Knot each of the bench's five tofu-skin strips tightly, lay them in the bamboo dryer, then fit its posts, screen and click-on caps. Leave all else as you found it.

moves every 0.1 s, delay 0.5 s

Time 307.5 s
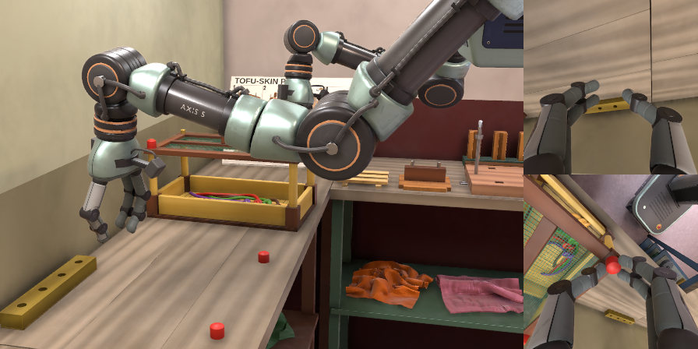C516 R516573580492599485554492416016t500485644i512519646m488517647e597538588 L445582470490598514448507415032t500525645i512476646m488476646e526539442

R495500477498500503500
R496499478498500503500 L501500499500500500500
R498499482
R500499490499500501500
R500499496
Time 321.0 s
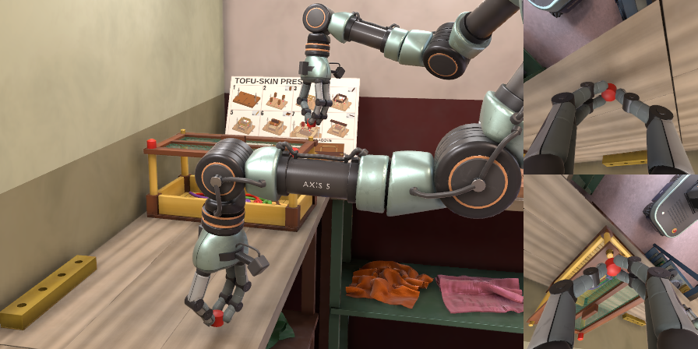C516 R529566623492599486554492417009t500487644i512512646m488514646e603523594 L483611460491598516432505427009t500514644i512488646m488486646e566548431

R501512498
R501512499
Rt500535476m500470484
L499500501
hold
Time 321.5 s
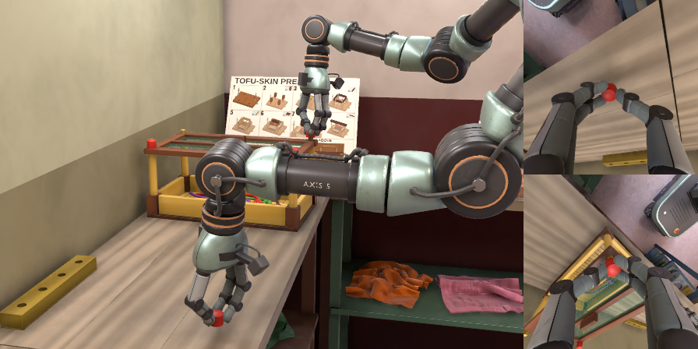C516 R529572623492599486554492416009t500487644i512512646m488514646e602525593 L483611460491598516432505427009t500514644i512488646m488487646e566548431

hold
R501500499
R501496497
R501493497
R501490498
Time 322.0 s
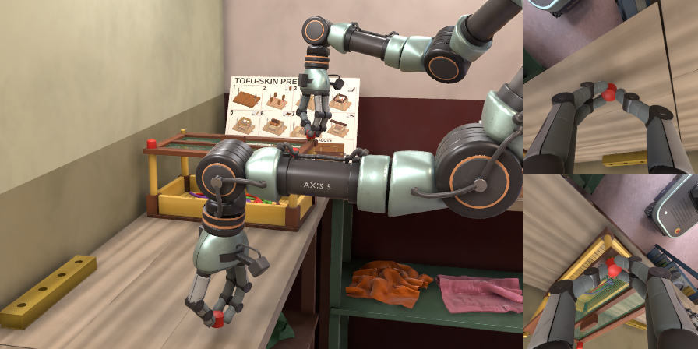C516 R529574623492599486554492416008t500489643i512513646m488515646e602525592 L483611460491598516432505427009t500514644i512488646m488487646e565548431

R501491500
R502495501
R502501500
R502505500
R501506499
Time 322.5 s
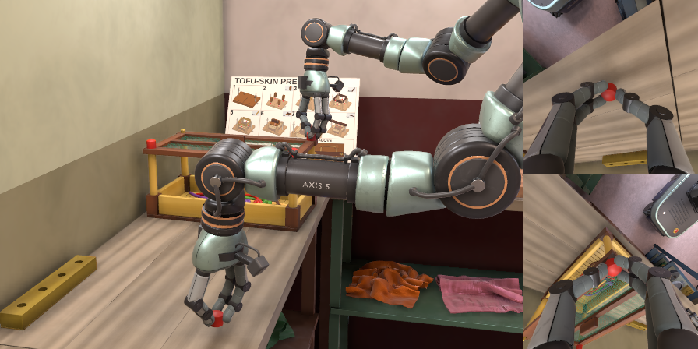C516 R529573623493599485554491416009t500488643i512513646m488515646e602526592 L483611460491598515432505427009t500514644i512488646m488487646e565548431

R501506499
hold
R501503498
hold
hold
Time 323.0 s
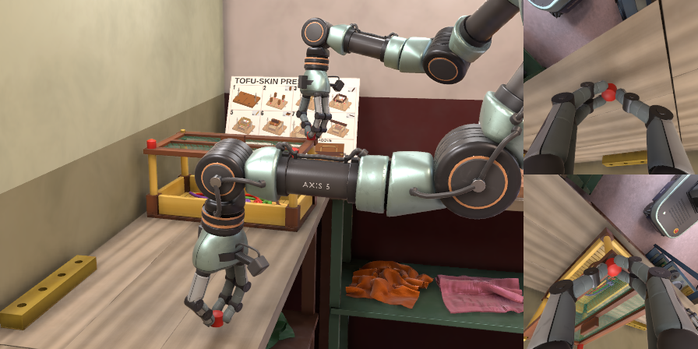C516 R529574624493599485554491416009t500488643i512513646m488515646e602525592 L483611460491598516432505427009t500514644i512488646m488487646e566548431

R501513499 L496491500500496500500
R501521499 L492481500500491499500
R502522499 L486471500500489499500
R502521499 L481464502500489499500
R501517499 L479460503500489499500
R501511499 L478457503500489499500
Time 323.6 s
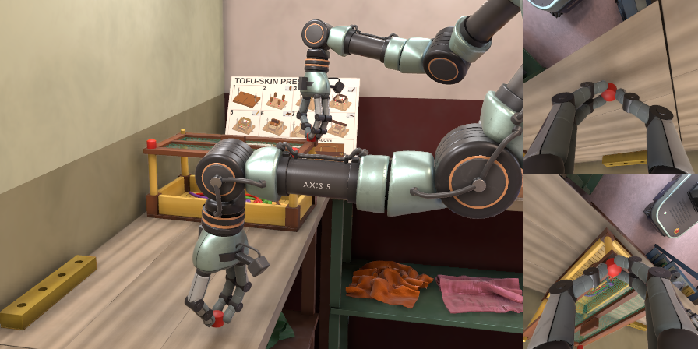C516 R529574624492599485554492416009t500488643i512513646m488515646e602526592 L483611460491598516432505427009t500514644i512488646m488487646e565548431

R501506499 L478457502500489499500
R502502498t500527484i500477489m500476489 L479456501500490499500
R502502498t500510496i500492497m500491497 L480456500500489499500
Rt500499500i500501500m500501500 L481457500500489499500
Rt500498500i500502500m500502500 L481457499501489499500
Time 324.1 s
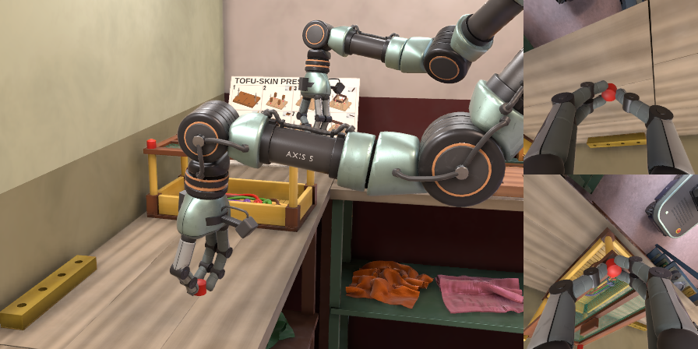C516 R529575624492599486554493416009t500488643i512513645m488515646e601526592 L476595459489598514447506416009t500514644i512488646m488487646e559544432

R501501498t500497500i500503500m500503500 L482460499501489499500
R501493498t500497500i500504501m500503500 L485468499500489499500
R501483499t500492501i500509501m500506500 L490476500500490499500
R502473499t500492501i500509501 L495487499500494500500
R502469496i500506500
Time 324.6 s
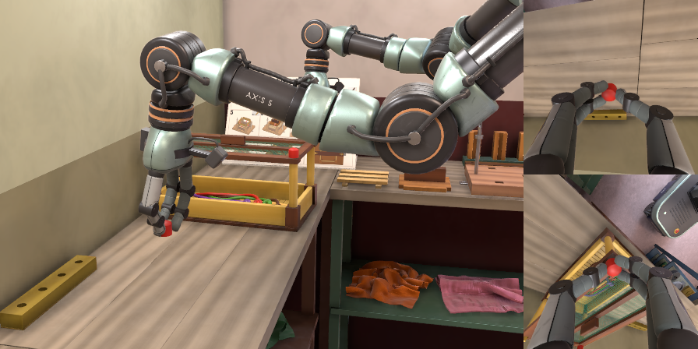C516 R529574624492599485554492416011t500487644i512514646m488516646e602526592 L464572460488599512465507407009t500514644i512488646m488487646e546534434

R499479488499500501500t500496501i500502500m500501500 L502499498
R496491478498500503500
R494499466498499503500
R492499457498500503500
R491499451498500503500
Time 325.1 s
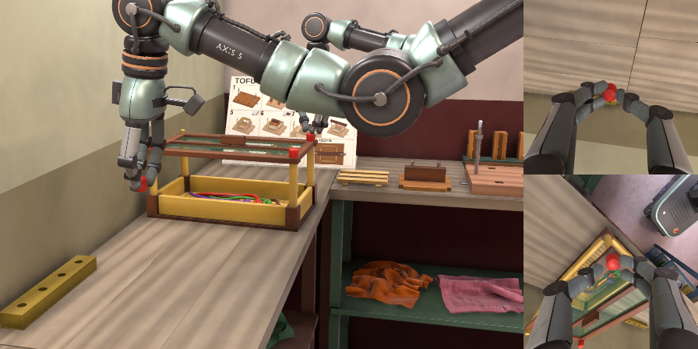C516 R529569624492599485554492416026t500479644i512522646m488523646e603524594 L457558460488599510482508402009t500514644i512488646m488487646e538525435

R490499449498500503500
R490499449498500504500
R490499450498500504500
R490499450498500503500
R490499450498500503500
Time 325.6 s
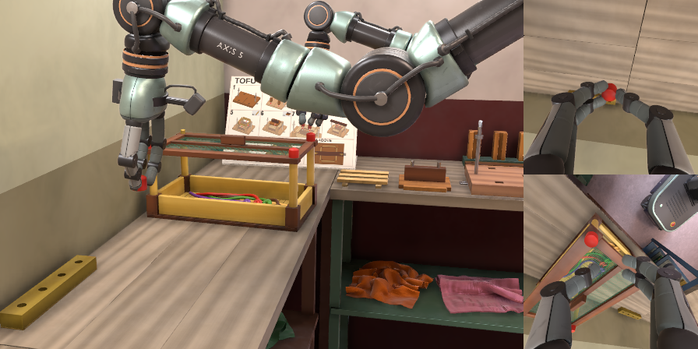C516 R526564611488598483554492416032t500475645i512524646m488524646e605527592 L457558460487599510482508402009t500514644i512488646m488487646e538525435

R490499450498500503500
R490499450498500503500
R490499450498500503500
R490499448498499504500
R490499449498500504500
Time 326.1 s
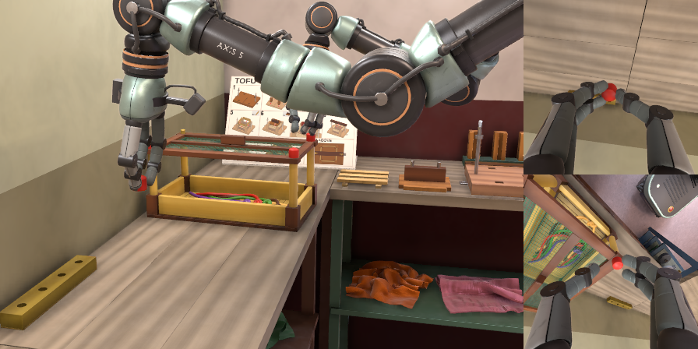C516 R521564584482596480555493417032t500475645i512524646m488524646e604537582 L457558460487599510482508402009t500514644i512488646m488487646e538525435

R490499450498500505500
R490499452498500504500
R491499455498500503500
R493500462498500502500
R495500473499500502500
